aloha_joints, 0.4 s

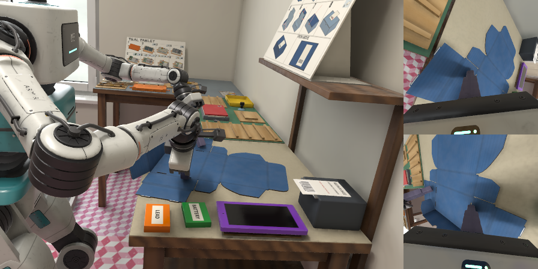R joints 55 51 -68 111 82 -57 66, 449 -88 18, 15 58 -80, -22 -77 -60, 0. L joints 48 51 -54 100 79 -59 65, 533 159 18, 32 -52 -79, 37 -70 61, 0. Torso joints 316. Base. Camera 322 -928 424, 18 93 -32, 98 -16 9
[0.830, 0.891, -0.950, 1.742, 1.377, -1.026, 1.136, 0.00, 0.957, 0.897, -1.188, 1.931, 1.439, -0.996, 1.159, 0.00, 0.316, 0.000, 0.000, 0.000]

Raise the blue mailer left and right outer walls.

[0.736, 1.009, -0.948, 1.934, 1.203, -0.979, 1.483, 0.00, 1.014, 0.748, -1.189, 1.663, 1.590, -1.112, 0.814, 0.00, 0.314, 0.000, 0.000, 0.000]
